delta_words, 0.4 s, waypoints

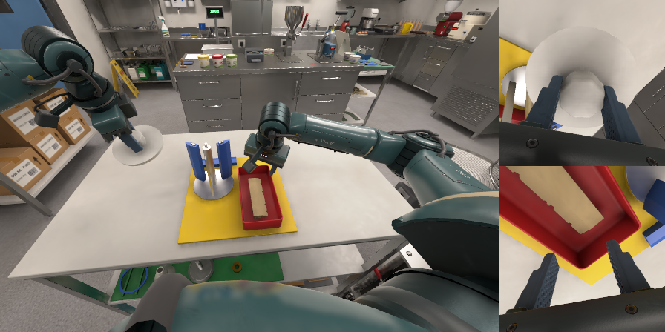R 40 387 412, -6 95 31, -93 -17 33, 54. L -289 258 378, -3 94 33, -48 -30 82, 42. Base. Camera 1366, 0 68 74, 100 0 0

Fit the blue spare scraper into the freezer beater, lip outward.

R right 1 up 16 away 39 tipnear 8 cw 47 tipleft 16 L right 0 close 10 B500500500
